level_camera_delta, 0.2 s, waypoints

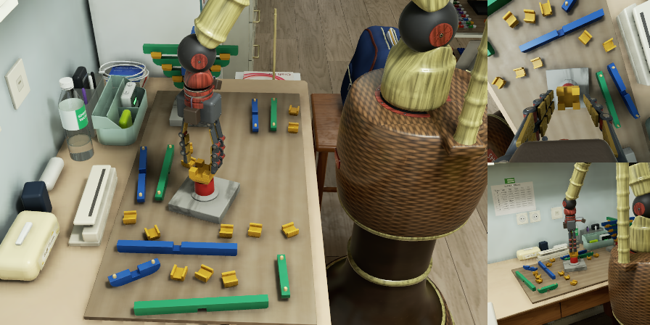R -102 804 1057, -1 100 -1, -93 0 38, 65. Camera 955, 0 61 79, 100 0 0

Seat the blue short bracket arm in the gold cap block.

R484482469500510500500
